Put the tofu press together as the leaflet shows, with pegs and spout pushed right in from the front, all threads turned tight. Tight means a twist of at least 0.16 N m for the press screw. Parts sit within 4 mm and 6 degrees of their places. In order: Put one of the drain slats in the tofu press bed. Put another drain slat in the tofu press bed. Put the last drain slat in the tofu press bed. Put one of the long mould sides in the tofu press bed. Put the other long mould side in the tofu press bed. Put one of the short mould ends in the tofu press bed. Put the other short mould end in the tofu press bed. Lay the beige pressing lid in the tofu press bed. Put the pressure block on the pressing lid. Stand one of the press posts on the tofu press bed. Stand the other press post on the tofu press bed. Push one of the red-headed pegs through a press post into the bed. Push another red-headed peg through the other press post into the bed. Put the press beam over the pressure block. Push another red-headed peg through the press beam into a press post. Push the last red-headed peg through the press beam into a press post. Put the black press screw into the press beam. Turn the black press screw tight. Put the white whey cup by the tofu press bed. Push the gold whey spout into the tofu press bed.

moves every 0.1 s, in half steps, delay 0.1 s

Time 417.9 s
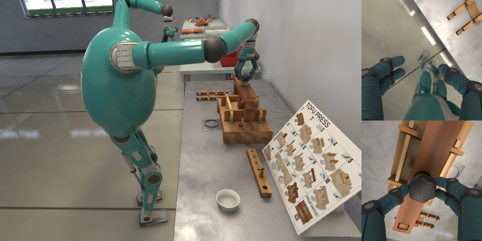C530 R576601521500600499406500465038t500472645i512528646m488528646e527551466 L476587629500600500571500430056t500537646i512464647m488464646e407513654

Rt500523492i500481495m500481495
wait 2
R500500500500544500500
R500502500500588500500
R500502500500604500500e498496498
R500502500500606500500
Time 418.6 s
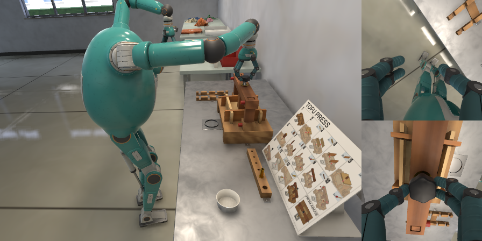C530 R576601521500600498400500506038t500472645i512527646m488528646e527551466 L476587629500600500571500430056t500537646i512464647m488464646e407513654

R500502500500608500500
R498502500500608500500
R498502500500608500500
R500502500500606500500e500496498
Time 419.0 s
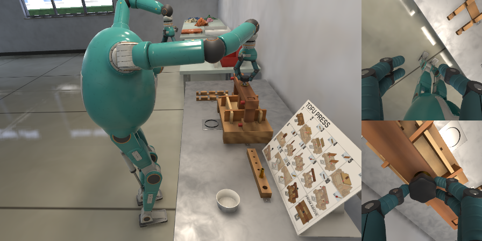C530 R576601520500600498436501577038t500472645i512527646m488528646e527552465 L476587629500600500571500430056t500537646i512464647m488464646e408513654

R500502500500606500500
R500502500500608500500
R500502500500608500500
R500502502500608500500
